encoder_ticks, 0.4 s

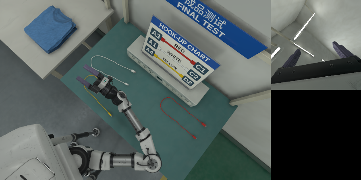R joints 38 92 -82 131 48 30 -7, 462 350 386, -43 81 39, -58 9 -81, 110. Torso joints 567. Base. Camera 561 1 1141, 11 19 -98, 87 -50 0
2475,3096,1114,3538,2593,2386,1969,110,567,0,0,2048

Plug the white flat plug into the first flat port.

2437,3106,1083,3567,2968,2159,1929,110,567,0,0,2048
